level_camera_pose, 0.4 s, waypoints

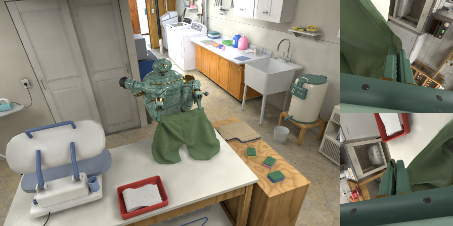R -144 812 1282, -8 71 -70, -18 68 71, 4. L 157 799 1373, 9 55 -83, 14 -83 -54, 3. Base. Camera 1162, -4 51 86, 100 8 0
R464703570492571430482568571004 L539700593509555417514417446003 B500500500

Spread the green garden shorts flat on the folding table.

R462712579491574433481565574000 L537709602509554416514416447000
